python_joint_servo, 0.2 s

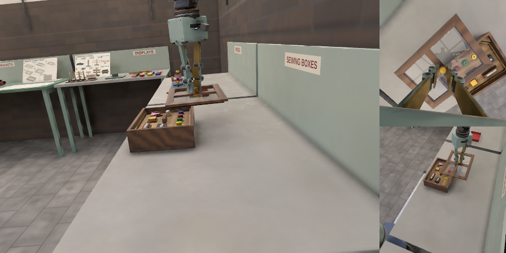R joints 36 41 82 0 56 102, 747 -520 163, 2 -2 -100, -67 74 -2, 24. Torso joints 22. Base. Camera -251 -519 328, 95 3 -31, 0 -100 -9
arm.servo_j([0.626, 0.707, 1.430, -0.005, 0.981, 1.785])
arm.gripper.move(0.024)
torso.move(0.022)
base.move(0.000, 0.000, 0.000)

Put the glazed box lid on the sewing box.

arm.servo_j([0.604, 0.645, 1.560, 0.002, 0.938, 1.817])
arm.gripper.move(0.000)
